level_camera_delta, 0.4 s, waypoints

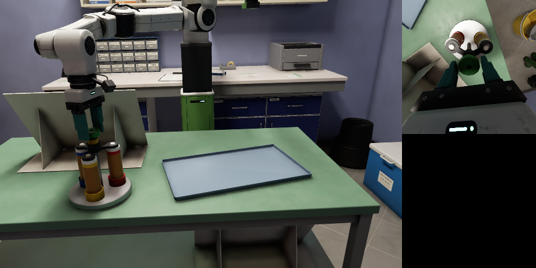R -304 275 743, 0 100 0, -29 0 -96, 54. Base. Camera 470, -1 36 93, 100 2 0

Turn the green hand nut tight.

R500501500500397500500
